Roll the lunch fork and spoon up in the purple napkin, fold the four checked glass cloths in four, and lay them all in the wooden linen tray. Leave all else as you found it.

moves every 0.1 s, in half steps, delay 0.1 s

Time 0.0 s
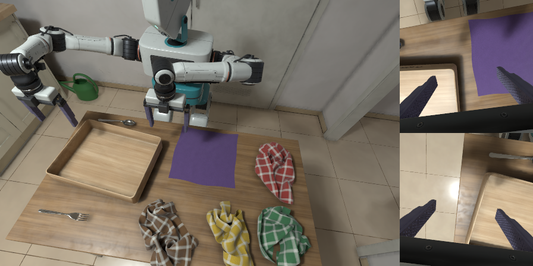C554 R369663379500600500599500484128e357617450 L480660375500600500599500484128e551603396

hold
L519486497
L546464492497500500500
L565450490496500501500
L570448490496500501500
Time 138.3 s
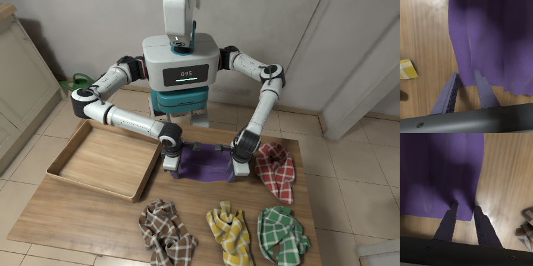C554 R490696342505600499484499401034e416623368 L545696340495600501495499600035e579618407

R500506500 L500506500
R500506500 L500506500
R500506500 L500506500
R500506500500500500496 L500506500500500500495
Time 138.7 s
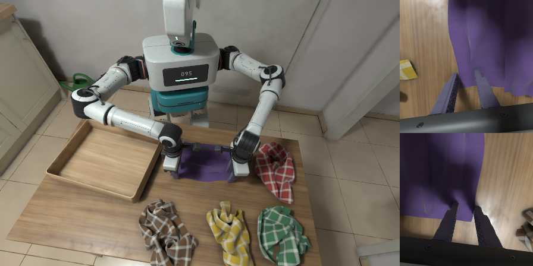C554 R490696342505600498484499401034e416623368 L545696340495600501495499600035e579619407

hold
hold
L500504500
R500506500
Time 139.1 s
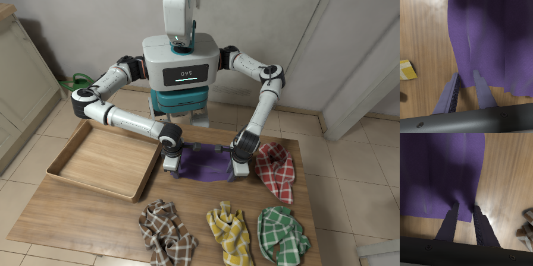C554 R490696342505600499484499401030e416623368 L545696340495600501495499600030e579619407

hold
hold
hold
hold
R500504500
hold
hold
R500506500
hold
hold
hold
L500506500
R500504500
hold
R500506500 L500504500
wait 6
R500504500
hold
R500506500
hold
hold
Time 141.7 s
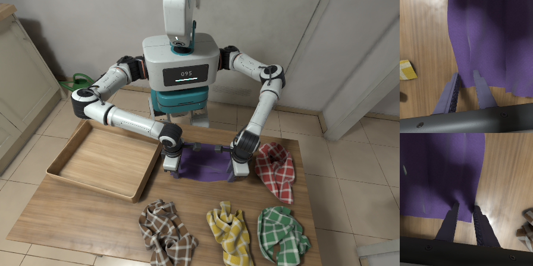C554 R490696342505600498484499401030e416623368 L545696340495600501495499600030e579618407

L499506498
hold
L500504500500500500497
L500504500500500500496
L500504500498500501490
hold
R500504500
L500504497500500500509
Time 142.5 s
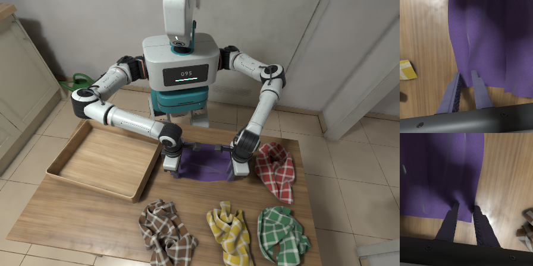C554 R490696342505600499484499401030e416623368 L545696340495600500495500600020e580618407

R500506500
hold
hold
R500506500500500500495 L500504500500500500495
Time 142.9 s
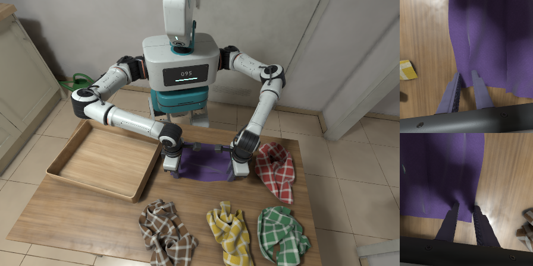C554 R490696342505600498484499401030e416623368 L545696340495600500495500600029e579618407

L500506500
hold
hold
hold
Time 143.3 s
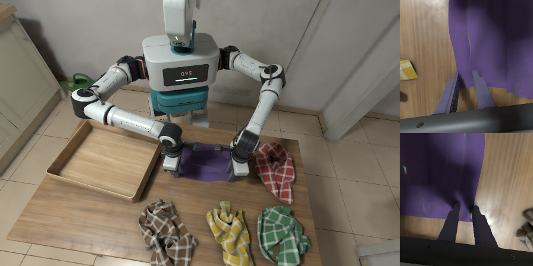C554 R490696343505600499484499401025e416623368 L545696340495600500495500600024e579618407

hold
R499504498500500500496 L500506500501500502496
hold
R499506498500500500495 L500506500500500500495
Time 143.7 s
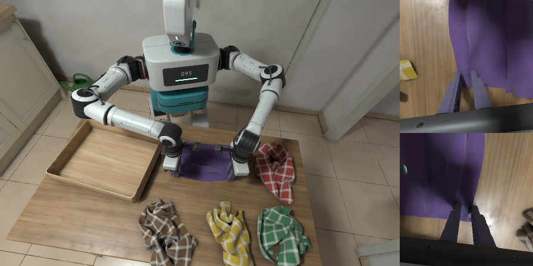C554 R490696343505600499484499401021e416623368 L545696340495600500495499600021e580619407

hold
R500506500500500500495 L502508499500500500495
hold
R500506497500500500497 L502506499503500500497
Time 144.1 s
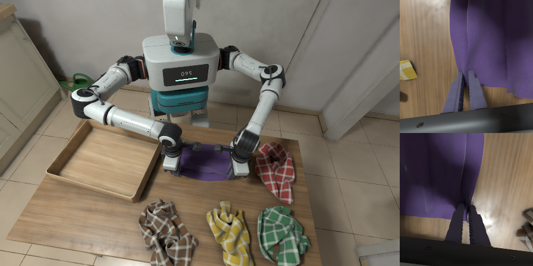C554 R490696343505600499484499401012e416623368 L545696340495600500495500600011e580618407

hold
L500506500500500500500
hold
hold
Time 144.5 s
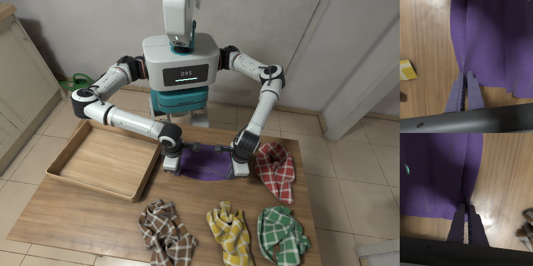C554 R490696342505600499484499401008e416623368 L545696340495600501495499600007e579619407

R500506500500500500495 L502506499500500500495
hold
R500504500
hold
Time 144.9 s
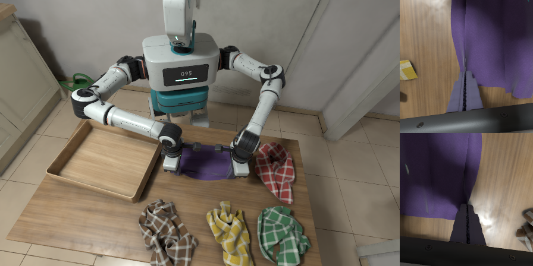C554 R490696342505600498484499401002e416623368 L545696340495600501495499600003e579619407

hold
R500492503498500501500 L501494502498502501500
R500478506 L503484503496504501500
R501470507497500500500 L503476503494504502500
R499470508494500500500 L502476506494504502500
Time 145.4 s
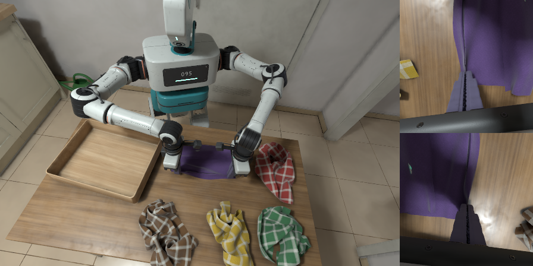C554 R490692343505600497484498401002e415621369 L545693341494600498497502600003e582617409

R498472510 L502478506494504502500
R501472510497500500500 L501478507496502501500
R502474512497500500500 L503478510496502501500
R502474514496500501500 L502480512494504502500
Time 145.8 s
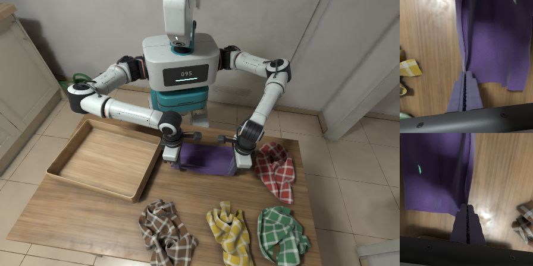C554 R490686346506600494484495401002e414618370 L546688342493600494499506600003e585614413

R503474516496500501500 L502480512494504502500
R503476516496500501500 L503480513496504501500
R503478519496500498500 L503482513496504501500
R503480521496500498500 L503484516494504502500
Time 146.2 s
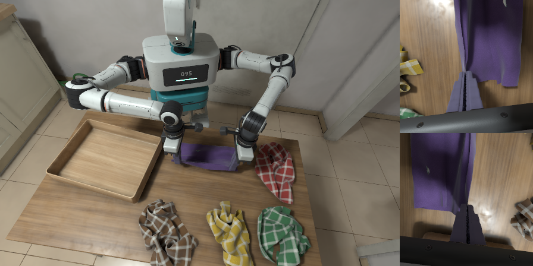C554 R491681349506599490484491402002e413614371 L546684345491599490502510599003e590611417

R503480521497500500500 L503486519494504502500
R505480522496500501500 L503486519496504501500
R504484523496500501500 L503486516496504501500
R504484523497500500500 L504486517494504502500
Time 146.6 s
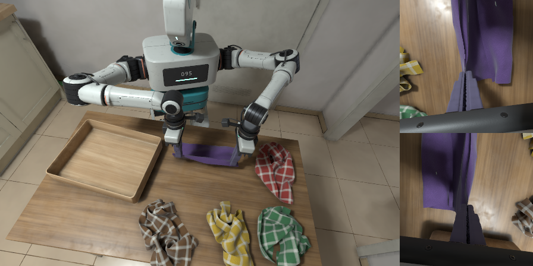C554 R492677354506599487484488402002e413611372 L547681349489598486505515599003e594609422

R505484525497500500500 L504490520494504502500
R505486527497500500500 L504490520496504501500
R505490527494500500500 L501490520496504501500
R502492527e502482509 L503492521494504500500e516490525
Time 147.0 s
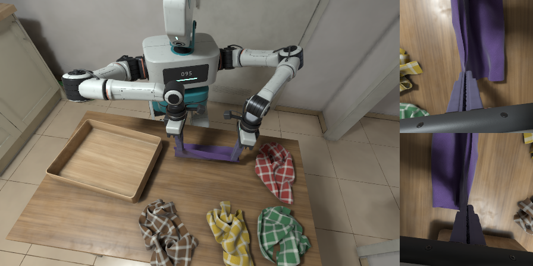C554 R493673360506598483484485402002e413609374 L548678353488598482508519598003e599608427

R503494529497500500500 L504494523494502500500e518490527
R505494527497500500500 L504496523494502502500e519496526
R505494527496500501500 L504498520494504502500
R506494529496500501500 L505496522496504501500
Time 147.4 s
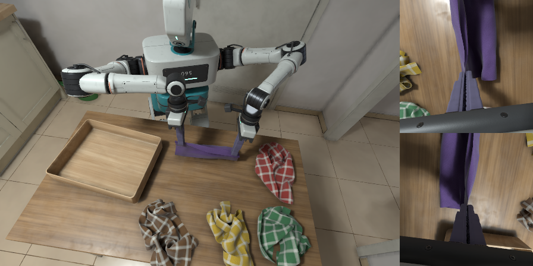C554 R493672366506598481484482403002e414605375 L548677358486596477510524597003e603607433

R506494529496500498500 L504496523496502501500
R503496529497498500500 L503498521496502501500
R503500529497498500500 L504500520496502501500
R506504529496500501500 L505500522494502500500
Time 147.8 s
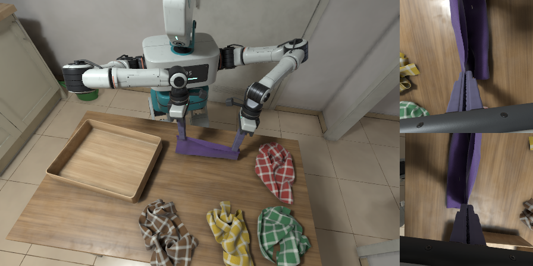C554 R494671372507597478485479403002e415603376 L549677362485596474511527596003e606607437

R505506527 L504504523494500500500
R505506527496500501500 L504504523496500501500
R503508529 L504506520496500501500
R503508529496500501500 L504506520496500501500
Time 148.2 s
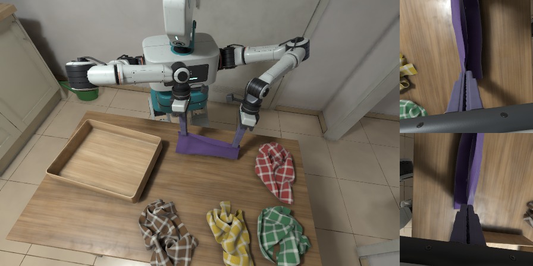C554 R496673379506596474485476404002e419601377 L550678368485594470512532594003e610609444

R505510527496500501500 L503506521494500502500
R505510525496500501500 L505508522493500501500
R504512526 L504510520494500500500
R504516526497500500500 L503512519496500501500
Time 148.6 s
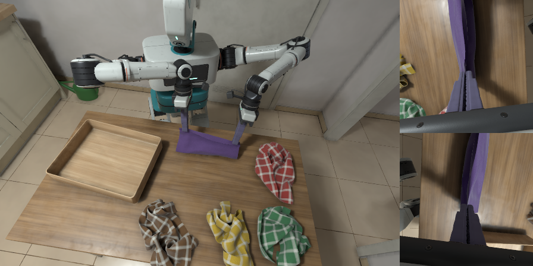C554 R497675385505596471485472405002e424599378 L551679373484593466511536592003e614611449

R504518523496500501500 L503514519496500501500
R504518523496500501500 L503514519496500501500
R503518521496500501500 L503514516494500500500e511508522
R503520519496500501500e525490508 L503514516493500501500e509508523
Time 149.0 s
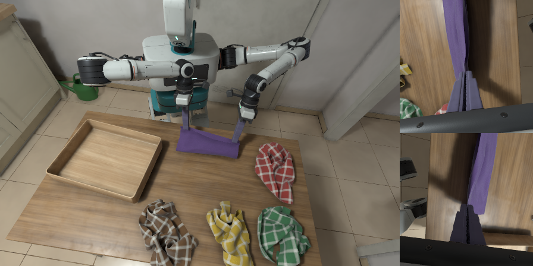C554 R497679390505595468485469406002e429597378 L551682377484591462511540591003e616614454

R501524517497500500500 L503516513493500501500
R502526514497500500500 L503518510
R501526510496500501500 L502522509496500501500
R502528509 L501522507493500501500
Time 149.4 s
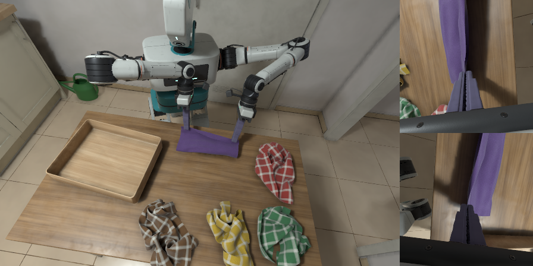C554 R498685393504594465485466407002e435597379 L552687379483589458511544589003e618617458

R502530509497500500500 L502522506493500501500
R501530507496500501500 L501522504496500501500
R501528507496500501500 L500522506496500501500
R500526506 L501522504494500500500
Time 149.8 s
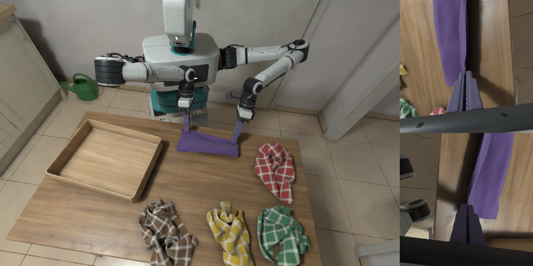C554 R498691395504593462485463408002e441598379 L552691380482587454510548587003e620620460

R500516503 L500512503496500501500
L500504503
R498500501498500501500
hold
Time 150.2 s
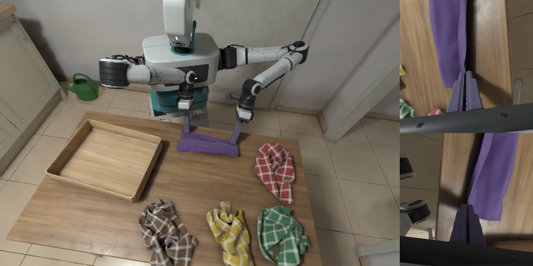C554 R498693395504592462485463408002e443599379 L552693381482586452510550586003e621622461

hold
hold
R501500502500500500510 L500500500500500500510
R501500502500500500516 L501498502500500500516
hold
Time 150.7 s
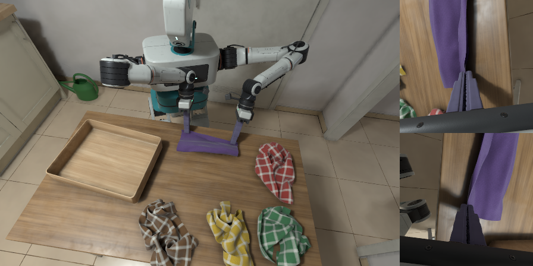C554 R498693395504592462485462408002e443598379 L552693381482586453510550586003e621622461

hold
hold
R500498500 L500498503
R501486504503500497500 L503484510506500500500
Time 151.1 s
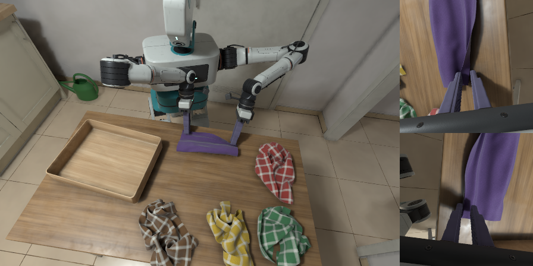C554 R498693395504592462485462408018e443598379 L552693381482586453510550586019e621622461

R502472509506500498500 L506470516508502501500
R504468507509500498500 L508466512510502502500
R507470502510500499505 L511468509511502504505
R509476495508500501500 L513470500512504505500e498488507
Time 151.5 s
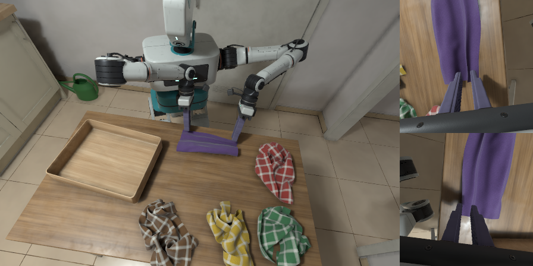C554 R499688397505594466485467407018e438598378 L554687384480589458510544589019e621621464

R511480488508500501511 L515472493514504507509
R516484481510500502500 L520476486514502507500
R519488479510500502506 L520476483514502507505
R520488478510502502500 L521478482514504507500
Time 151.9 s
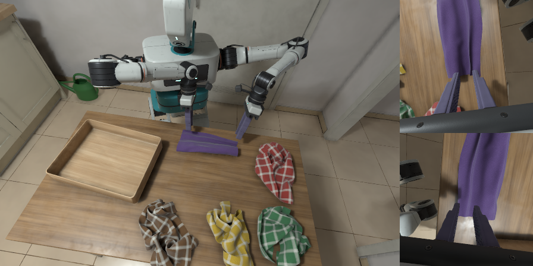C554 R502683394504596473485474405035e435600377 L557681382474591468510536593033e620619463

R519488476508502501506 L520476480514504507505
R519488476508500501500 L520476480514502507500
R519488476508500501506 L520476480514502507504
R519488476508500501500 L523476481514504507500
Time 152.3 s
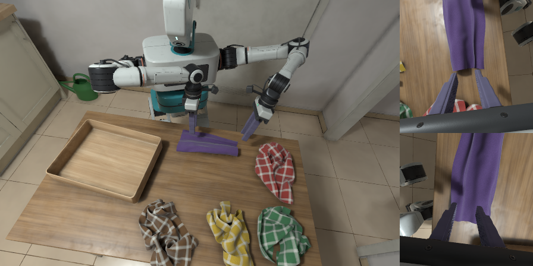C554 R506681389503598480485481403047e435603375 L562675378468592478511526596042e618617458

R519488476510500502505e506504498 L521476482514504507505
R519486476510500502500 L520478480514502507500
R519486476508502501506 L520476480514502507504
R519488476508502501500 L520476480514504507500
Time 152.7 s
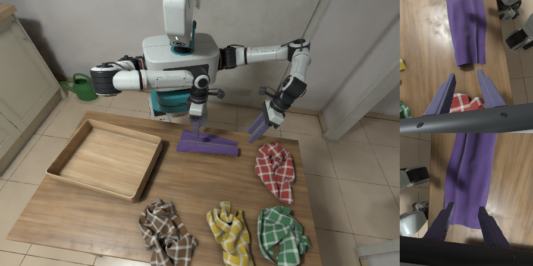C554 R510678383501599488485488402058e437604374 L567670374463592489512516598051e616615450

R519488476508500501506 L521476482514504507505
R520488478508500501500 L523476481514502507500
R520488478508500501506 L521476482514502507505
R519488476508500501500 L520474480514502507500
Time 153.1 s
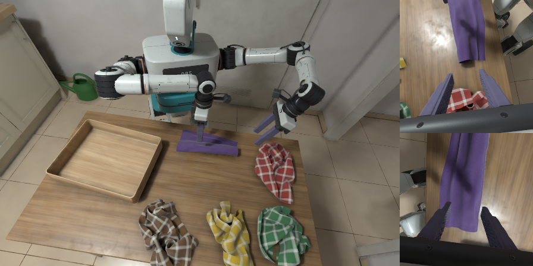C554 R515675378500600495484495401070e440606373 L571664369457590500514506599061e612614442

R517488477508500501500 L519476482512502505500
R511492488506500500500 L511486488
L505496496501500502500
R500500500 L501500502500500500500
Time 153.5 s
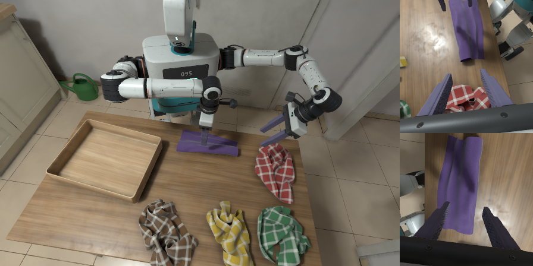C554 R518673374499600500484500401070e443608373 L574660366454588507516500599061e608613436

Le498492501
hold
hold
R509514498
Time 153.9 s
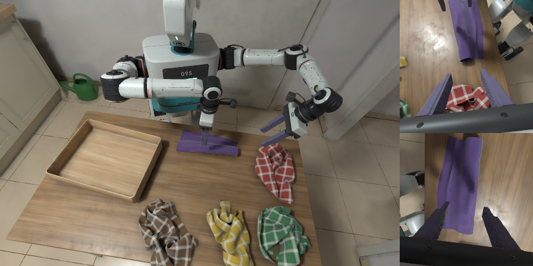C554 R517673374500600500484500401070e443608373 L574660367454588507516500599061e608612436

R516528497500498500503
R519532497
R519532497500496500500
R519532497
